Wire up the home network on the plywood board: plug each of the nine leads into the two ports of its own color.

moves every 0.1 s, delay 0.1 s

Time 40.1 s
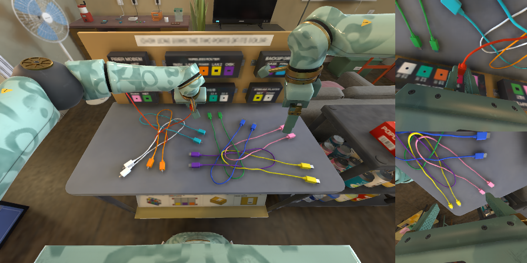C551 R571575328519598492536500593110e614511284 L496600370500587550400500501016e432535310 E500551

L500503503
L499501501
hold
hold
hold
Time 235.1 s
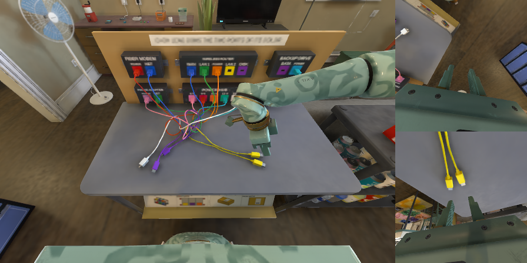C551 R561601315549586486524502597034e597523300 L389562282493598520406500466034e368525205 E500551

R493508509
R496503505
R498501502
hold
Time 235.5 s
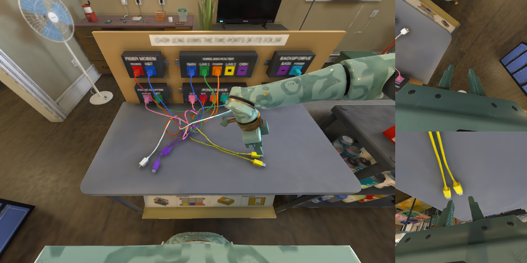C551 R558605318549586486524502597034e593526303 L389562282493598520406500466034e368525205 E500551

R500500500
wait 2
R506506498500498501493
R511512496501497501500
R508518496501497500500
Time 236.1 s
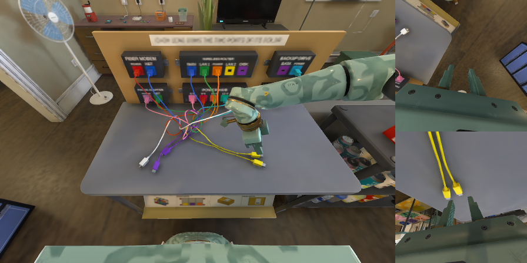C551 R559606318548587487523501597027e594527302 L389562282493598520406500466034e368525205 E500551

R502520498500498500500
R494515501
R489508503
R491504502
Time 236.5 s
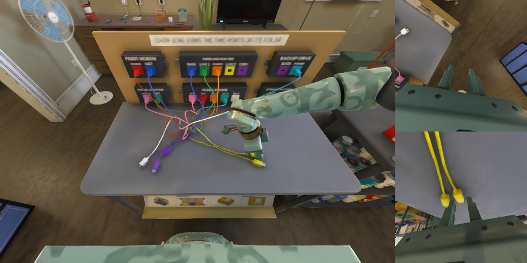C551 R560614318549587489520501598027e593531303 L389562282493598520406500466034e368525205 E500551

R495501500
hold
hold
R500500500
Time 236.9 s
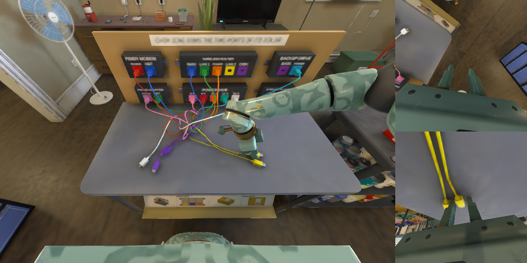C551 R557615318548587489520501598027e591532304 L389562282493598520406500466034e368525205 E500551

hold
R500500500500500500473
hold
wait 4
R503489495
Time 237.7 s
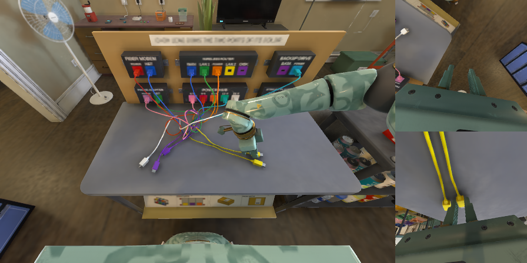C551 R557615319548587489520501598016e591533304 L389562282493598520406500466034e368525205 E500551

R506477492500499500500
R502464492500496502500
R496455495499491503500
R490455501497482506500
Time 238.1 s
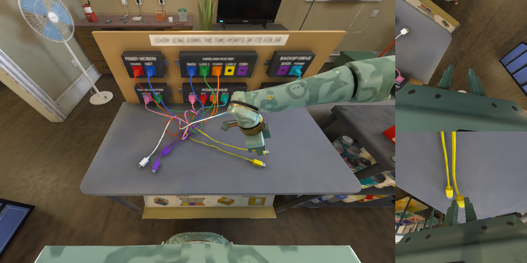C551 R558603316547588492516501599016e594526302 L389562282493598520406500466034e368525205 E500551

R485459507497474508500e505474491
R481462511498470509500
R480464515499468508500
R480466518499468507500
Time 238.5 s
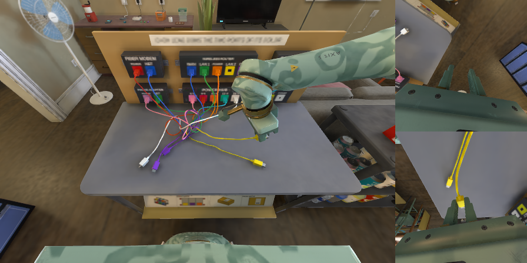C551 R551585319537593505476504597016e597514298 L389562282493598520406500466034e368525205 E500551

R480468522501467506500
R481472526502467504500
R483475529503467502500
R484479533505467501500
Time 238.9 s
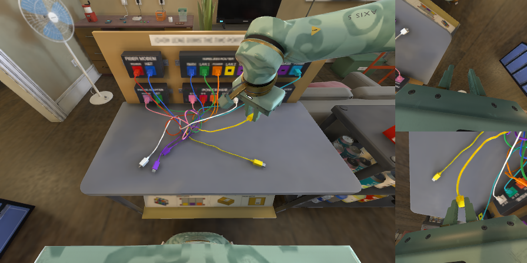C551 R543572330524595522433500574016e597505294 L389562282493598520406500466034e368525205 E500551

R485482537506467500500
R488487539507468499500
R490491541509468497500
R492495545509470496500
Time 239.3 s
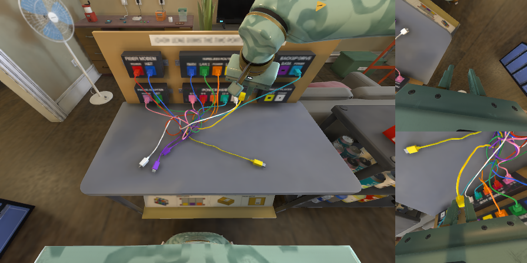C551 R537565346510592539406496533016e596503294 L389562282493598520406500466034e368525205 E500551

R494498547509473496500
R496501544507483497500
R498504538503493499500
R499504528
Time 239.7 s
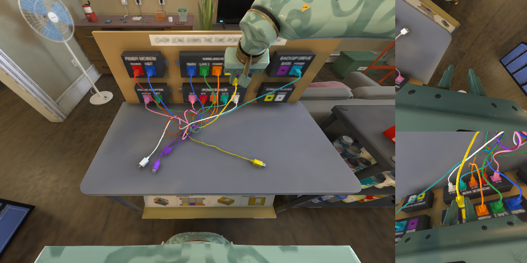C551 R534564365500587550400500501016e594507296 L389562282493598520406500466034e368525205 E500551

R499503518501500500500
R500502509
R500501504
hold
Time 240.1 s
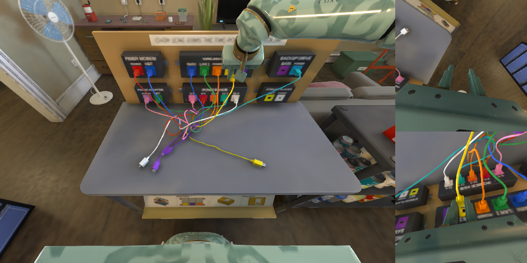C551 R534565372500586551400500500016e591510299 L389562282493598520406500466034e368525205 E500551

hold
hold
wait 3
R500499506501499500500
R500500513
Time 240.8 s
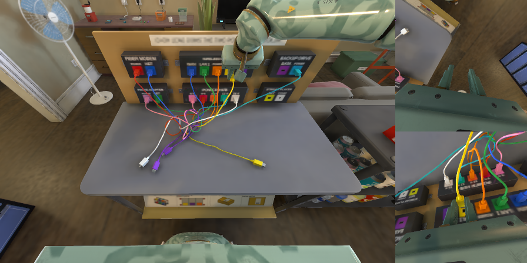C551 R534566373500586551400500500016e590510299 L389562282493598520406500466034e368525205 E500551

R500500515501499499500
R499500515
R500499515501500500500
R500499515
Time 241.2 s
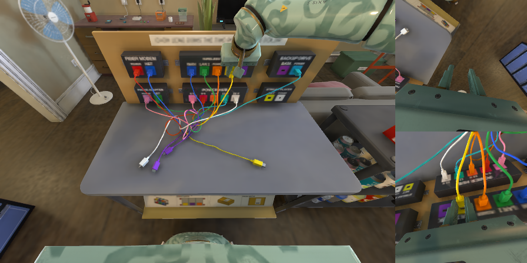C551 R534566379500586551400501499016e587511301 L389562282493598520406500466034e368525205 E500551

R500499517503500500500
R501500521505500500500
R501500518
hold
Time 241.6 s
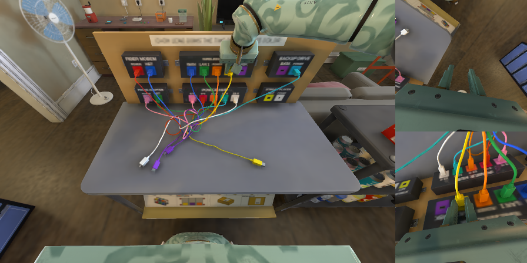C551 R534565385500585552400500500017e584513304 L389562282493598520406500466034e368526206 E500551

hold
hold
R501501504501499499500
R501501499500499499500
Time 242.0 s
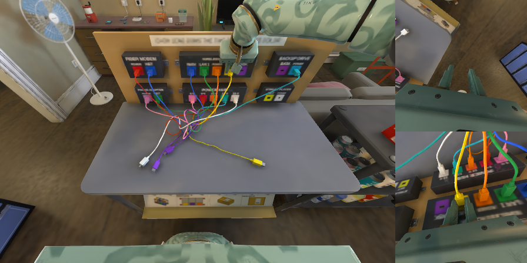C551 R534565385500585553400500500016e583514304 L389562282493598520406500466034e368526206 E500551

R501501498499499500500
hold
hold
hold
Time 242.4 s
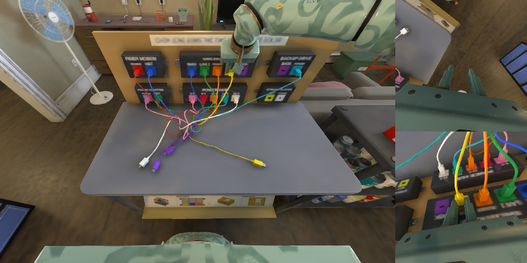C551 R534565384500585552400500499016e585513303 L389562282493598520406500466034e368525205 E500551

R500501499499500500518
hold
hold
hold
hold
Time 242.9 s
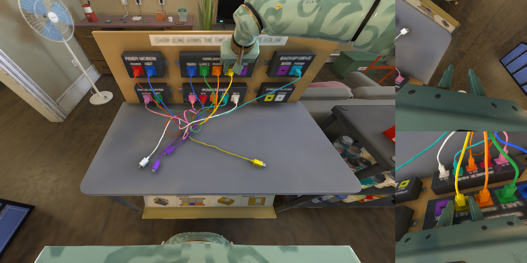C551 R534566383500586552400500499034e584513303 L389562282493598520406500466034e368525205 E500551

hold
R500496488
R501492475
R503489463499503500500
R505490454497507501500
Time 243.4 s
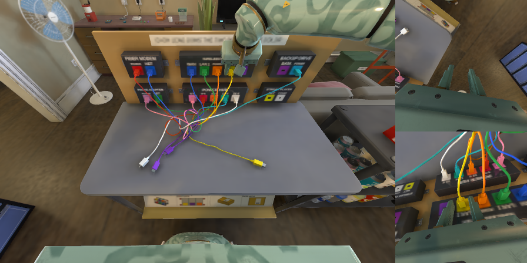C551 R535563374501586551400500501034e589509299 L389562282493598520406500466034e368525205 E500551

R506495452494516503500
R508499454490525504500
R509503458489531504500
R509507461489533502500
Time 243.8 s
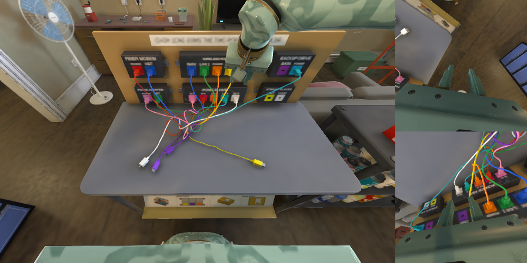C551 R538562355510591539406497533034e593503295 L389562282493598520406500466034e368525205 E500551

R510510463490534500500
R511513464492534499500
R512515465493534497500
R512517466494534496500e497507505
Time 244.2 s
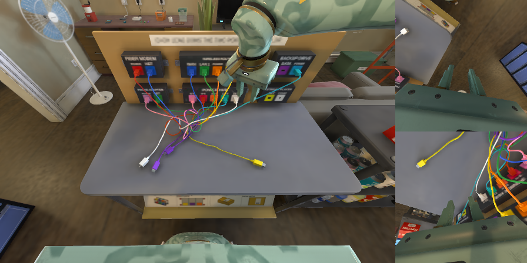C551 R541567341524595521429502570034e592502295 L389562282493598520406500466034e368525205 E500551

R512520467496534494500
R513521470497533492500
R513523471498533490500
R512524472500532488500
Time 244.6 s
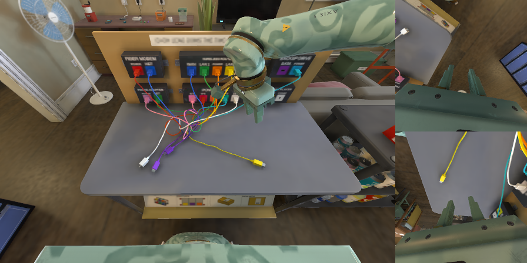C551 R547577326540592497479512597034e589507299 L389562282493598520406500466034e368525205 E500551

R512527474501532487500
R513528476502531486500
R513530477503529484500
R512532478504527483500
